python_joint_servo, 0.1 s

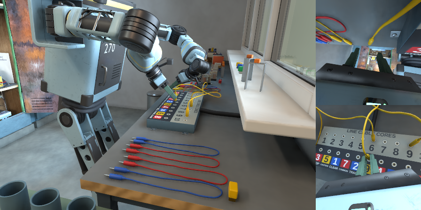R joints 100 22 -116 130 28 -77 102, 382 -24 79, 60 24 -77, 38 -93 1, 11. L joints 96 37 -115 92 107 -106 28, 329 290 48, -68 34 -64, -45 -89 0, 52. Torso joints 494. Base. Camera 558 -946 347, -25 92 -32, 96 26 2
right.servo_j([1.748, 0.376, -2.030, 2.271, 0.488, -1.336, 1.782])
right.gripper.move(0.011)
left.servo_j([1.683, 0.643, -2.000, 1.601, 1.872, -1.847, 0.487])
left.gripper.move(0.052)
torso.move(0.494)
base.move(0.000, 0.000, 0.000)

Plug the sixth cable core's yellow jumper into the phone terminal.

right.servo_j([1.737, 0.373, -2.035, 2.266, 0.474, -1.338, 1.786])
right.gripper.move(0.000)
